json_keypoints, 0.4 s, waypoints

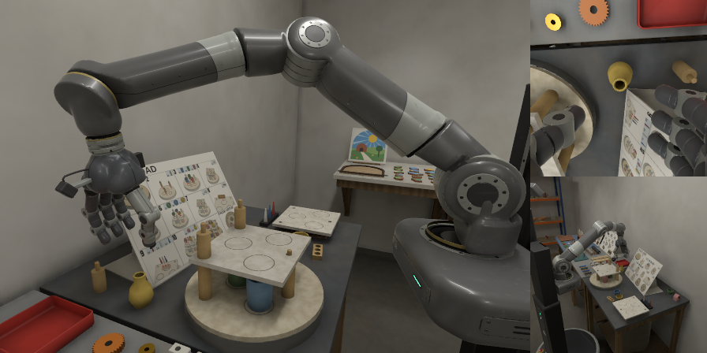R 706 39 177, -7 -16 -98, 93 -36 -1, 73, tips 0 -49 176, 30 47 178, 0 47 178, -30 47 178. Base. Camera 361 559 441, 13 -96 -24, -99 -14 2
{"arm": {"points": [714.4, 58.7, 295.5, 662.8, 56.3, 177.6, 749.9, 22.7, 177.1], "thumb": [0.0, -49.3, 175.8], "index": [30.3, 46.8, 178.0], "middle": [0.0, 47.3, 178.3], "ring": [-30.3, 46.9, 177.9]}, "base": [0.0, 0.0, 0.000]}

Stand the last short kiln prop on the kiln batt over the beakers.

{"arm": {"points": [827.2, 21.9, 227.2, 780.2, 1.2, 109.0, 874.2, 1.2, 109.0], "thumb": [0.0, -49.2, 175.6], "index": [30.3, 46.6, 178.1], "middle": [0.0, 47.2, 177.7], "ring": [-30.3, 47.0, 177.5]}, "base": [0.2, 0.0, 0.000]}
